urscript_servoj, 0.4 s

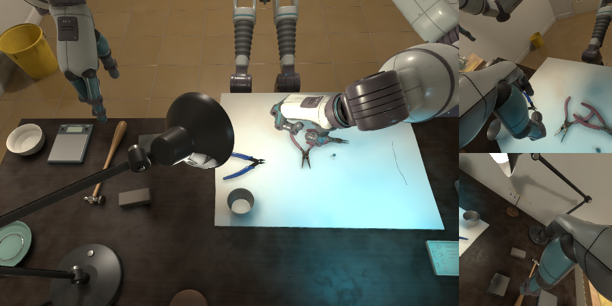R joints 99 67 -33 118 -111 94 -141, 689 -375 276, 0 0 -100, 100 0 0, 67, tips 22 -2 154, 21 117 155, 8 55 92. L joints 106 33 -59 95 109 -92 -60, 693 37 124, -1 -2 -100, 51 86 -3, 25, tips 24 -27 134, 25 -89 134, 8 -55 91. Torso joints 273. Camera 1100 -86 741, -50 -5 -87, -3 100 -5
servoj([1.7195, 1.1748, -0.5786, 2.0646, -1.9372, 1.6467, -2.4675]) # right
rq_move(111) # right
set_thumb([0.022, -0.002, 0.154]) # right
set_index([0.021, 0.117, 0.155]) # right
set_middle([0.008, 0.055, 0.092]) # right
servoj([1.8543, 0.5830, -1.0350, 1.6530, 1.8951, -1.6010, -1.0457]) # left
rq_move(202) # left
set_thumb([0.024, -0.027, 0.134]) # left
set_index([0.025, -0.089, 0.134]) # left
set_middle([0.008, -0.055, 0.091]) # left
set_torso([0.273])

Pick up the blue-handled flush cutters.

servoj([1.6896, 1.2050, -0.5704, 2.0733, -1.9292, 1.6150, -2.4731]) # right
rq_move(135) # right
set_thumb([0.022, 0.010, 0.154]) # right
set_index([0.021, 0.106, 0.156]) # right
set_middle([0.008, 0.054, 0.090]) # right
servoj([1.8859, 0.4011, -1.1356, 1.4567, 1.9277, -1.8037, -1.4515]) # left
rq_move(191) # left
set_thumb([0.024, -0.024, 0.134]) # left
set_index([0.025, -0.092, 0.135]) # left
set_middle([0.008, -0.055, 0.093]) # left
